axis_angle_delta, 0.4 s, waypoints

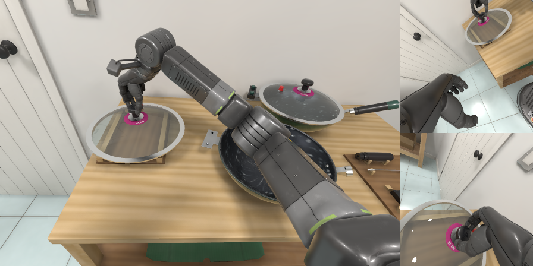R 679 -145 123, 0 0 -100, 93 38 0, 36, tips 23 21 125, 16 75 126, -1 70 125, -10 41 63, -22 41 57. L 422 240 202, -25 9 -96, -91 33 26, 67, tips 15 -6 124, 21 -88 126, 4 -87 125, -12 -88 122, -27 -87 110. Base. Head -30 33. Camera 138 -44 460, 65 -42 -64, -50 -87 7

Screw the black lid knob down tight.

right position: 0.0 0.0 0.0; rotation: -0.50 0.47 -0.73 0.1; gripper: 4.5; thumb: -1.3 -0.5 0.0; index: 1.4 -0.1 0.0; middle: 1.1 0.8 0.0; ring: 0.0 0.0 -0.1; little: 0.0 0.0 0.0
left gripper: 6.7; thumb: 0.0 -0.1 0.0; index: 0.0 -0.1 0.0; middle: 0.0 0.0 0.0; little: -0.1 -0.3 -0.2
base: 0.0 0.0 0.0
